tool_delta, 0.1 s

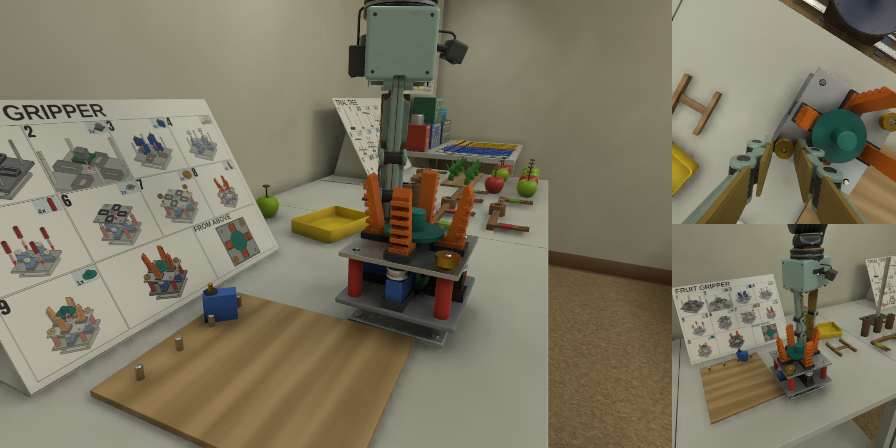R 76 147 543, 0 100 0, -7 0 -100, 31. Base. Camera 278, 1 31 95, 100 -2 0

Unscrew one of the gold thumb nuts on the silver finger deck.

R500500500501501494469 B500500500
